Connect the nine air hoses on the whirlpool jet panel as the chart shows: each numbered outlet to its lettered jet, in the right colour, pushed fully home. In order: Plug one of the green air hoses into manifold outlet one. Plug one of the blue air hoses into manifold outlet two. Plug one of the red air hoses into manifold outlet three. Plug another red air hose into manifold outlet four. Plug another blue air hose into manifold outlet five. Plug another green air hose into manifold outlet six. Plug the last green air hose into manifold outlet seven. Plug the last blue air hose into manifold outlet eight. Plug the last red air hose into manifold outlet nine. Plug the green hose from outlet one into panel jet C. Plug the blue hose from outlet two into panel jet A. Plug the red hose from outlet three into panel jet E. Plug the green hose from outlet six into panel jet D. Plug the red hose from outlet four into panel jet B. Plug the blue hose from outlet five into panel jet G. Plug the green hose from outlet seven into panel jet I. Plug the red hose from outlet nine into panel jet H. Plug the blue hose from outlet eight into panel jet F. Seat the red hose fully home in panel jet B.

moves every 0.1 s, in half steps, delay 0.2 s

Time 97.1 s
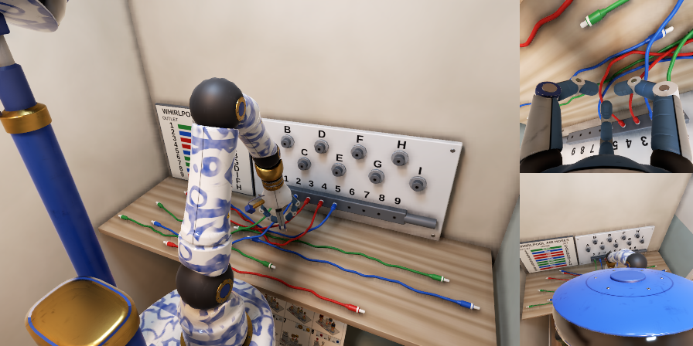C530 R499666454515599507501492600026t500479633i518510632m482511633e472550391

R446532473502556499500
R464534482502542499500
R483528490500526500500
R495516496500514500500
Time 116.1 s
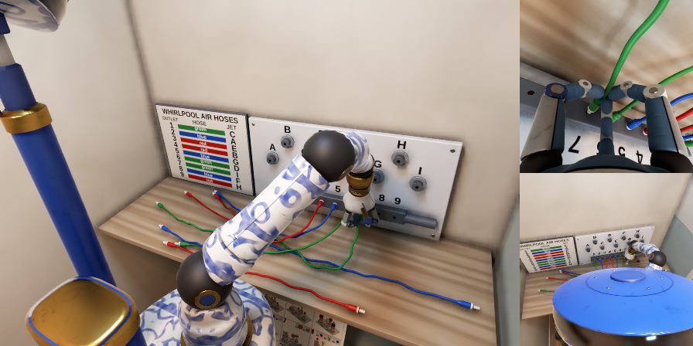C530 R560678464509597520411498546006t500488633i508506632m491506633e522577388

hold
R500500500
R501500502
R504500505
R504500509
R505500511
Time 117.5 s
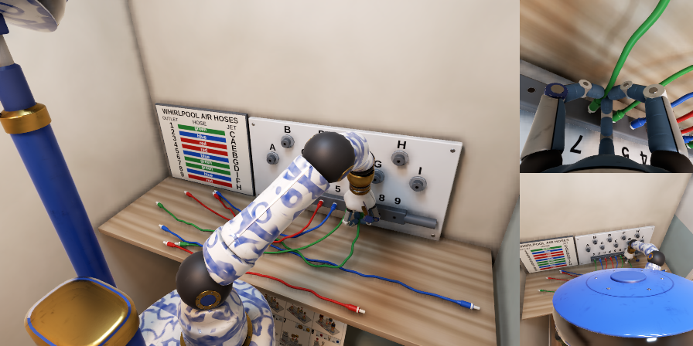C530 R562678466509598520412499547006t500488632i508506632m491506633e522578390

R517502530
R519500536i479486479
R517500537m519485478
R517498537
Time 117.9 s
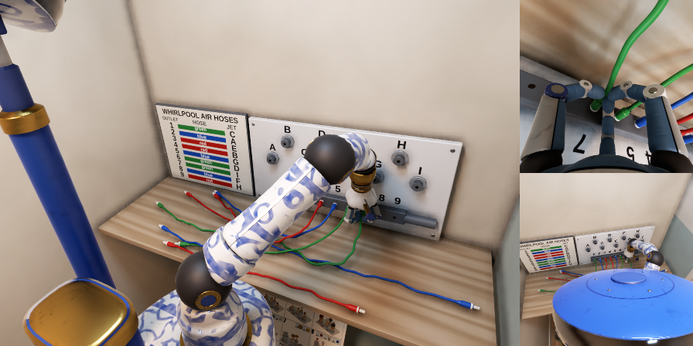C530 R563678468509598519412499547003t500489631i507506630m495506631e523581392

R518500534t500518487m517485480
R514500529
R505500514
R499500498
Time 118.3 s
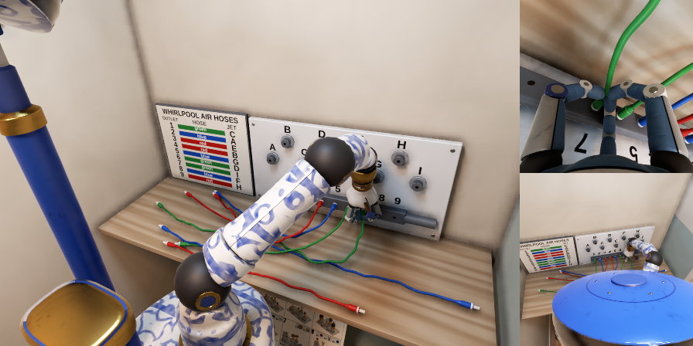C530 R564678470509598519412499547002t500489631i509505630m500507629e524583394

R498498501
hold
R503500510
hold
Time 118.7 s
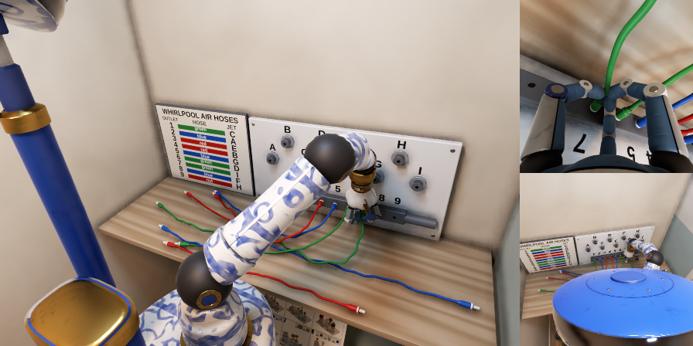C530 R564678469510598520412499547002t500489631i510504630m500506629e523580393

Ri477488480m514486481
Rt500512491i483492487m508490488
Rt500500498i497500498m494498498
Rt500491501i507506502m484504503
Rt500490501i509507503m481505503
Rt500491502i509506503m481505505
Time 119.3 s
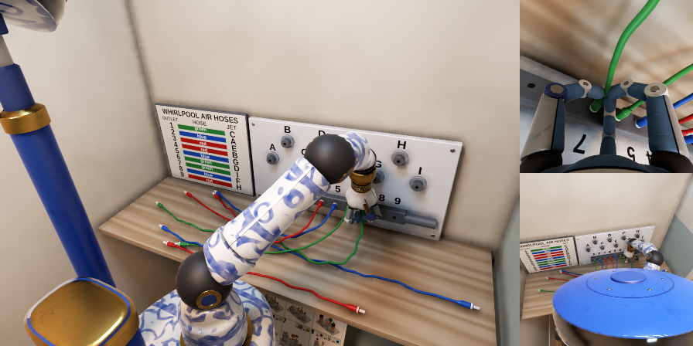C530 R563678469509598520412499547003t500488631i510504630m499507629e523581393

Rt500496501i505503502m485504504
Rt500499500i501501500m485503504
Rt500501500i499499500m486502504
Rm486501504
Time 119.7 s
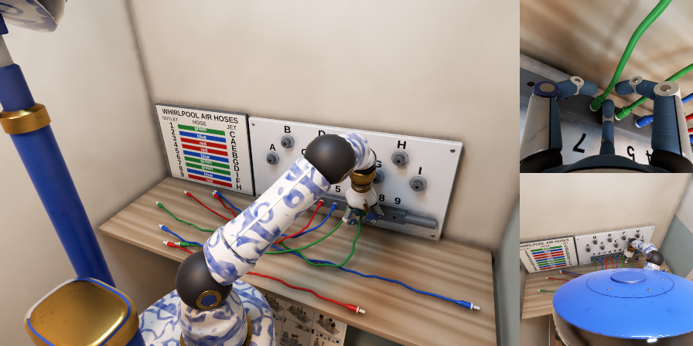C530 R564678469510597520412499547025t500478633i520511633m487511630e523581393

Rt500501500m485501505
Rm485501505
Rm484500505
R502498506m484500505
R503488500m483500505
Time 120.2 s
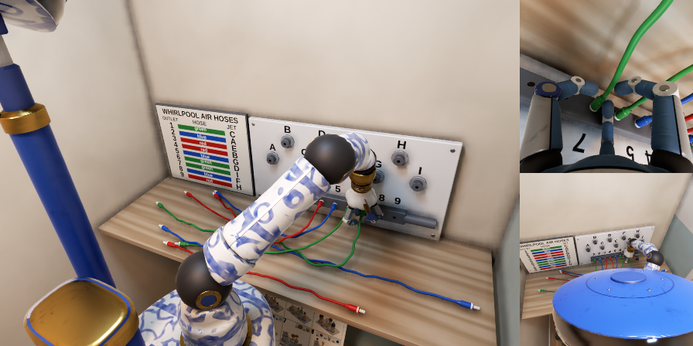C530 R563678469510597521411499546025t500479633i518510633m485512631e523580392

R502476489498506501500
R511462465498522504500
R522456439498538507500m493499502
R537462419498546507500m508499498
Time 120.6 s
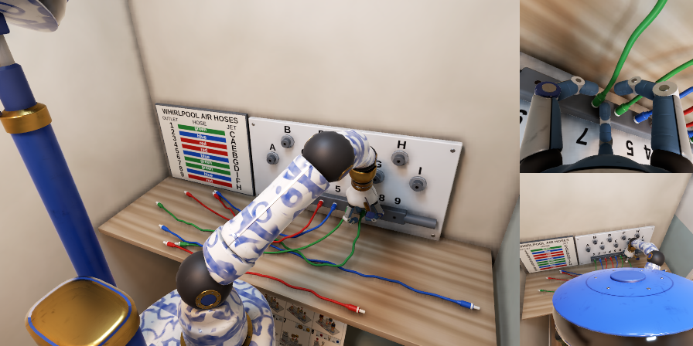C530 R563675468510597520412499547030t500479633i518510633m476512635e522578391

R550472409499552506500m512499497
R559482405499556506500m511500497
R562490405499554506500m506500498
R564494408499554506500e509504469
